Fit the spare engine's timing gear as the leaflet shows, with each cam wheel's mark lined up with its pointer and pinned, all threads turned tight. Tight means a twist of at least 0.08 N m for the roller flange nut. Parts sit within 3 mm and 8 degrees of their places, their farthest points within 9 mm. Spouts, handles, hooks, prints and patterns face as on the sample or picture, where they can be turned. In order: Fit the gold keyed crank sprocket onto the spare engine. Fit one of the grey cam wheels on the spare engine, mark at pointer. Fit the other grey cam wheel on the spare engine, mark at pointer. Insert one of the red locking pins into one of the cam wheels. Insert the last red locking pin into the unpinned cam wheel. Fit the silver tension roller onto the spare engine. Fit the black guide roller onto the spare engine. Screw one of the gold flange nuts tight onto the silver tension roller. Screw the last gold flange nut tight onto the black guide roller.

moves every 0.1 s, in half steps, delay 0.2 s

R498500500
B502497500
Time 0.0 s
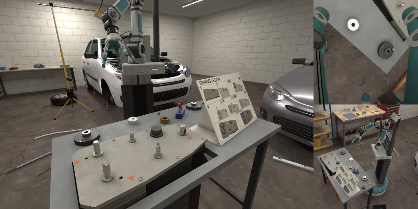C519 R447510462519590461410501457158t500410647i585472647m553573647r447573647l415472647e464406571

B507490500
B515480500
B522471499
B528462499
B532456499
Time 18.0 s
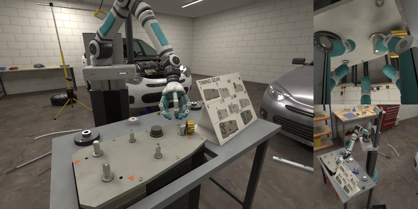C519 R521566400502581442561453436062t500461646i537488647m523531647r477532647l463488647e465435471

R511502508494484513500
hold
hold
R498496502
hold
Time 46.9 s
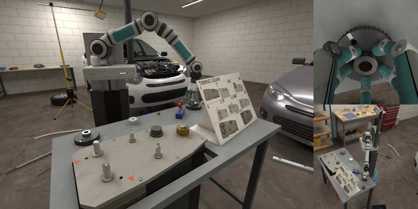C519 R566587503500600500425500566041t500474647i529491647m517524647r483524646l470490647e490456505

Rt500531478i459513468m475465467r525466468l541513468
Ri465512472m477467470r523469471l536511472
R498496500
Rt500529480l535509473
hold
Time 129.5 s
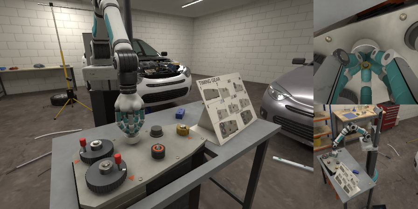C519 R474570378500600500559500419012t500486647i513496646m509511647r492512646l486495646e441438445

R496500501500606500500
R496498501500606500500
R496500501500606500500
R496500501498606500500
R495498503498606500500
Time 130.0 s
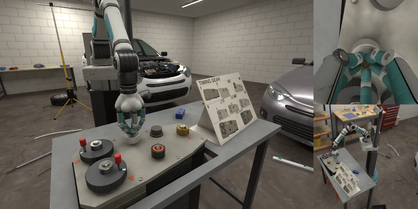C519 R475570378500600500476500403012t500486647i513496646m509511647r492512646l486495646e441438445

R495498503500606500500
R495500503500606500500
R495500503500606500500r502491496
R495498503500606500500
R497500504500606500500
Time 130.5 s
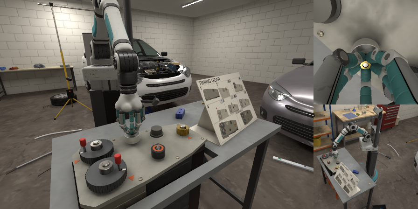C519 R475571378500600500403500475012t500486647i513496646m509511647r492512646l486494646e441438445

R497500506500606500500t500509495i492503496l509501496
R497498506500604500500t500507497i494502497m495495497r502494497l507501497
R497500506500588500500t500502499i498501499m498498499r501498499l502501499
R497500506500564500500t500499500i500500499m501500500r500501500l500500499
R499500504502536500500i501500500m500501500l499500500
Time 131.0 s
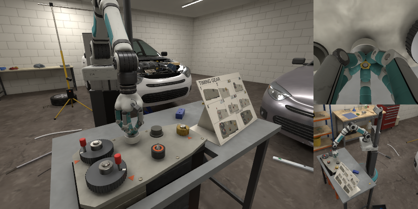C519 R474571378500600500424500565013t500485647i513496646m508511647r491512646l485494646e440438445

R499500504m500501500r499501500l499499500
R497498504500502500500t500500499i501500500m500501500r498501500l499499500
Rt500497500i503499500m502503500r497502500l497499500
Rt500493499i506498499m504505499r496505500l494498500
Rm503505500r498504500l495499500
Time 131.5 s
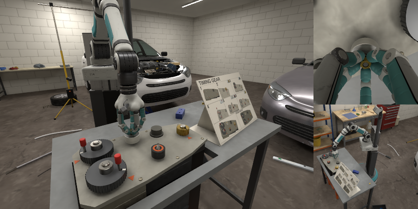C519 R474571378500600500440500580016t500483648i515495647m509512647r490513646l484493646e441438445

Rt500497499i504499500l497500500
R498498500500496500500l500501500
R498498500500476500500t500501500i500500501
R498498502500452498500t500501500
R498498502500426498500
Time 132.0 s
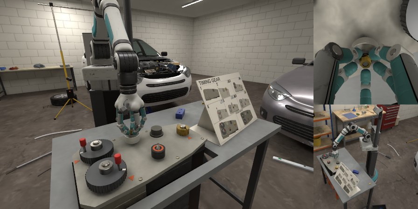C519 R474571378500600500438500578027t500477647i521494646m512517647r488517646l479493646e441438445

R498498502500408500500
R498498502498398500500
R500496502500396500500
R498496502500396500500
R498498502500396500500
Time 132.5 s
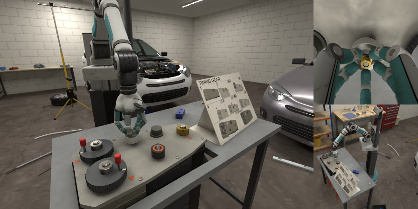C519 R474571378500600500402500521027t500478646i520494647m512517647r488517646l480493646e441438445

R498498502500396500500
R498498502500396500500
R498498502500396498500
R498498502500396498500
R498498502500398500500
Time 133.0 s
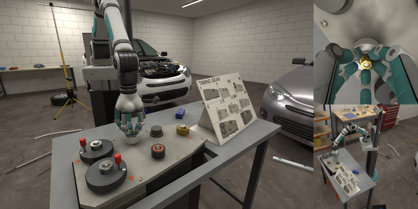C519 R474571378500600500427500431027t500478646i520494647m512517647r488517646l480493646e441438445

R498496502500398500500
R498496502500396500500
R498498502500396500500
R498498502500396500500
R500498502500396500500
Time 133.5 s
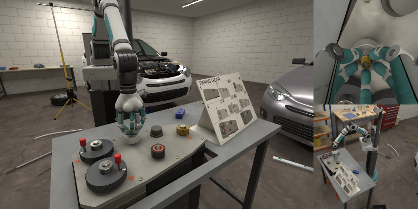C519 R474570378500600500515500401027t500478646i520494647m512517647r488517646l480493646e440438445

R498498502500396500500
R498498502500396500500
R498498502500396500500
R498498502500396500500
R498498502500396500500
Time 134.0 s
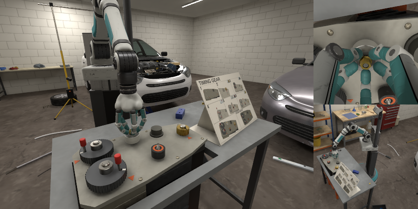C519 R474571378500600500590500457027t500478646i520494647m512517647r488517646l480493646e441438445

R498496502500396500500
R500496502500396498500
R500498502500396498500
R498498500498398500500
R498498500498400500500t500502500i498500500m499498500r501499500
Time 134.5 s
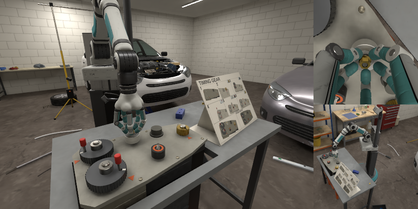C519 R475570379500600501581500559027t500478646i520494647m512517647r488517646l480493646e441438445

R498496502500416500500t500505500i495501500m497496500r503496500l504502500
R497498504500436500500i495501500m497495500
R498498502500464500500t500505500i494502499m497495499r503496500
Rt500505500m497496499r503496500l504501500
Rt500499500l504501500
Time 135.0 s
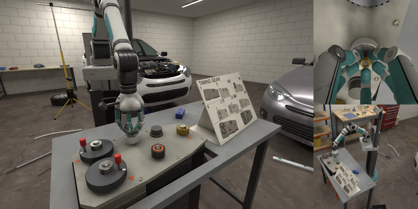C519 R474570378500600500522500598020t500482647i517494647m510514647r489515647l482494646e441438445

Rt500503498i496501498m498497498r502497498l503501498
R498498502500504500500t500507495i490503494m495492494r505493494l508502495
R498498502500526500500t500510494i487504492m493490492r507491492l510503493
R498496502500552500500t500509495m493491494r506491494
R498496502498578500500
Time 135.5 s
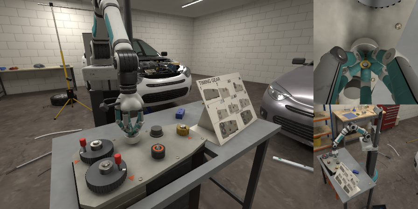C519 R474571378500600500520500598012t500484646i514496646m508511646r492511646l486496645e441438445

R498496502498596500500i489503494
R498496502500604500500t500510495i487503493m493490493r506490493l511502494
R498496502500606498500t500512494i485504491m491488491r508488491l514502492
R498496502500608500500i484505491m490487491r508487491l515502492
R498496502500608500500
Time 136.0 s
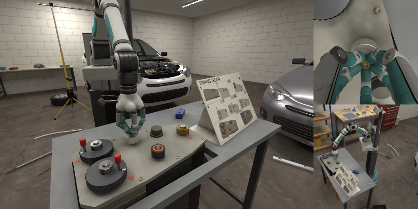C519 R475571378500600500585500553012t500485646i513496646m508510645r492511645l486496645e441438445

R498496502500606500500t500512493
R496496501500606500500
R496496501500606500500
R495496503500606500500
R497496504500606500500
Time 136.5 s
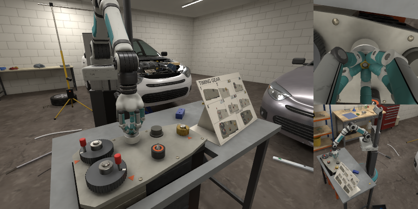C519 R475571378500600500591500458011t500485646i513496646m508510646r492511645l486496645e441438445

R497496504500606500500
R495496503500606500500
R495496503500606500500
R497496504500608500500i484503490m491486489l515501491
R497496504500608500500
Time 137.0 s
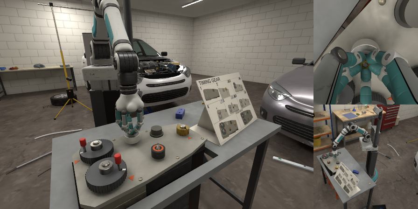C519 R475571378500600500514500401011t500485646i513496646m508510646r492511645l486497645e441438445

R497496506500606500500
R497496506500606500500
R497496506500606500500
R497496506500606500500
R497496504500606500500
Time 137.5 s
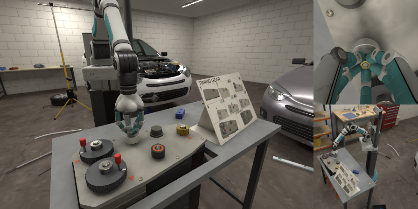C519 R474571378500600500425500434011t500485646i513496646m508510645r493511645l486496645e441438445

R497496504500606500500i483504489m490487490r507487491l515500491
R499496504500606500500
R499496504500606500500
R499496504500606500500t500511494i486504491m491489492r506489493l513500493
R499496504500592500500t500504498i494502497m496495497r502495497l505500497
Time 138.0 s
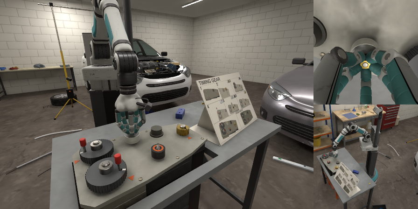C519 R474571378500600500404500527011t500485646i513496646m508510645r493511645l486496645e441438445

R499496504500572500500t500499500i500499500m501500500r500501500l500501500
R499496504500542500500l499500500
R500496502500516500500i501500500m500501500r500501500
Rt500500499m500501499r499501499l499499499
R498498502t500498499i501500499m500502499r498502499l498499499
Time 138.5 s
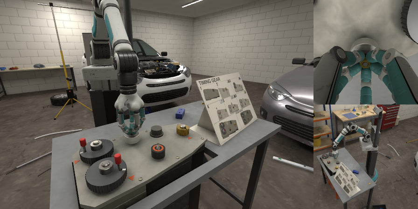C519 R474571378500600500439500579015t500483647i515495647m510511646r492512646l485496646e441438445

Rt500496500i503499499m502503499r497503500l497498500
Ri503499499
R498498502500498498500t500499501l499499501
R498498502500480498500t500499500i503499500m501503501r498502501l498499501
R498498502500458500500i502499501m501503501
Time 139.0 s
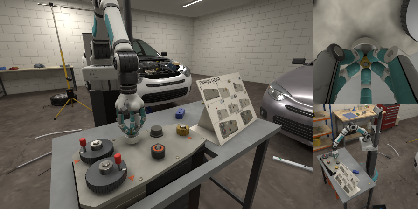C519 R474571378500600500439500580022t500479646i518494646m511514645r490515645l482494645e441438445

R498498502500432500500l498499501
R498498502500410500500r499501501
R498498502500400500500m501501501
R498498502500396500500
R498498502500396500500
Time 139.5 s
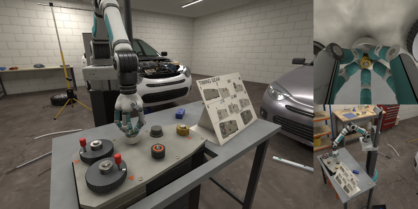C519 R474571378500600500406500534026t500479646i520493647m512517646r488517646l480493646e441438445

R498498502500398498500
R498496502500398498500
R498496502500396500500
R498498502500396500500
R500498502500398500500
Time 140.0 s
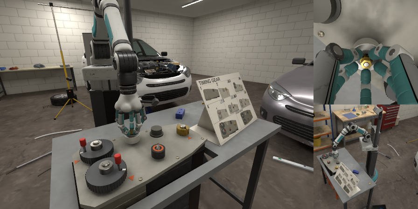C519 R474571378500600500419500442027t500479646i520493647m513518647r488517647l480493646e441438445

R498498502500398500500
R498498502500396500500
R498498502500396498500
R498498502500398498500
R498498502500398500500
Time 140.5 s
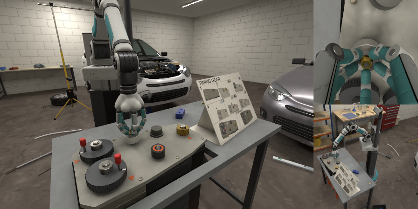C519 R474571378500600500502500400027t500479646i520493647m513518647r488517647l480493646e441438445

R498498502500396500500
R500498502500396500500
R498498502500396500500
R498498502500396500500
R498496502500398500500
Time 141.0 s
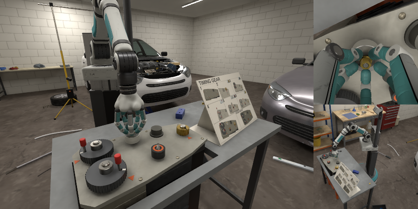C519 R474571378500600500583500444027t500479646i520493647m513518647r488517647l480493646e441438445

R498496502498398500500
R498498502498396500500
R498498502500396500500
R498498502502398500500i499501500m499499500r501499500l501500500
R498498502500414500500t500504500i496502500m497496500r503496500l504501500
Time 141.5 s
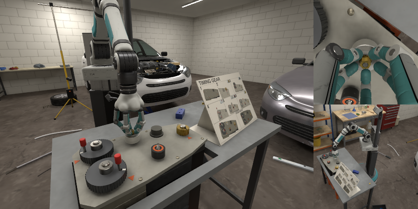C519 R474571378500600500596500528027t500479646i520493647m513518647r488517647l480493646e441438445

R498498502500434500500i495502500l504502500
R498498502500460500500i495502500m497495500r503495500l505502500
Rt500504501i495501500m497495500r503496500l505502500
Rt500504501i496501500l500500499
R498498502500500498500t500502500i499500499m499499499r501498499l502501499
